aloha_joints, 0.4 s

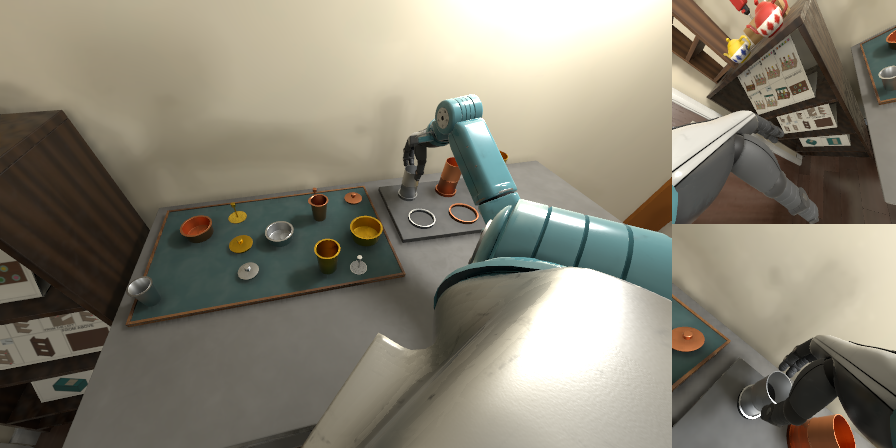R joints 1 49 50 92 37 -83 9, 355 -697 913, 0 0 -100, 73 -69 0, 55, tips 14 11 125, 21 81 126, 4 81 125. L joints 117 61 -103 120 66 -70 64, 516 257 1015, 0 0 -100, -100 0 0, 96, tips 15 12 123, 21 -106 124, 4 -106 125. Torso joints 271. Base. Head -52 45. Camera 133 -64 1328, 44 -55 -71, -79 -62 0
[2.037, 1.073, -1.799, 2.098, 1.147, -1.214, 1.122, 1.00, 0.015, 0.012, 0.123, 0.021, -0.106, 0.124, 0.004, -0.106, 0.125, 0.013, 0.853, 0.868, 1.608, 0.646, -1.454, 0.154, 0.57, 0.014, 0.011, 0.125, 0.021, 0.081, 0.126, 0.004, 0.081, 0.125, 0.271, 0.000, 0.000, 0.000, -0.904, 0.787]

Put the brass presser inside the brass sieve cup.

[2.037, 1.073, -1.799, 2.098, 1.147, -1.214, 1.122, 1.00, 0.015, 0.012, 0.123, 0.021, -0.106, 0.124, 0.004, -0.106, 0.125, 0.033, 0.909, 0.890, 1.625, 0.673, -1.529, 0.168, 0.60, 0.014, 0.010, 0.124, 0.021, 0.082, 0.126, 0.004, 0.083, 0.125, 0.271, 0.000, 0.000, 0.000, -0.903, 0.786]
